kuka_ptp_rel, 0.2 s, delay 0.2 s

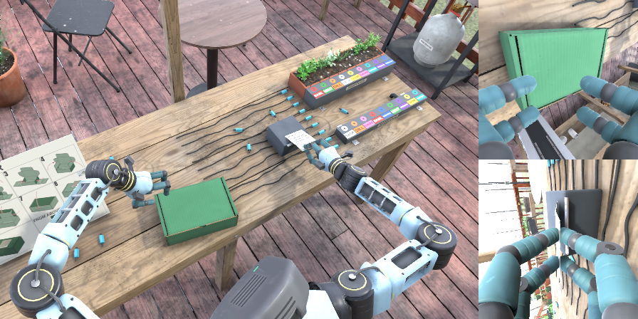R joints 59 86 -78 97 -153 5 60, 604 -452 115, 92 12 -37, -37 -4 -93, 0, tips 19 -4 129, 19 6 130, -19 6 130, -19 -4 130. L joints 106 40 -107 81 -48 65 -62, 551 98 173, 1 -57 -82, -4 -82 57, 39, tips 19 28 112, 19 -28 112, -19 -28 112, -19 27 112. Torso joints 630. Base. Camera -27 134 1171, 51 -25 -82, -35 -93 7

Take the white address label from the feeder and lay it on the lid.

R: PTP_REL {A1 -3.56, A2 0.91, A3 5.17, A4 3.03, A5 0.74, A6 3.49, A7 0.34}
L: PTP_REL {A1 -0.19, A2 -0.11, A3 -0.18, A4 -0.10, A5 0.03, A6 -0.24, A7 -0.19}
L: GRIP(38.8)
SET_torso({t1 2.2})
